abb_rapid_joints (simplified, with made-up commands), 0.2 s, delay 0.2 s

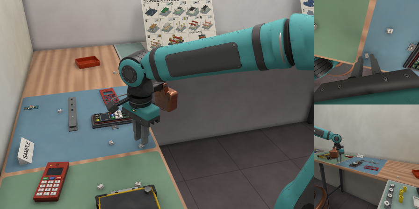R joints 21 -16 126 0 70 104, 444 -148 853, 0 0 -100, 82 -57 0, 21. Camera 267 543 1372, 16 -86 -49, -98 -18 0
MoveAbsJ [21.0,-16.1,126.2,-0.1,69.8,104.0], v10, fine, tool0;
g_MoveTo 21.4;

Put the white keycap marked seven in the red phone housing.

MoveAbsJ [21.1,-16.0,126.6,-0.1,69.2,103.9], v10, fine, tool0;
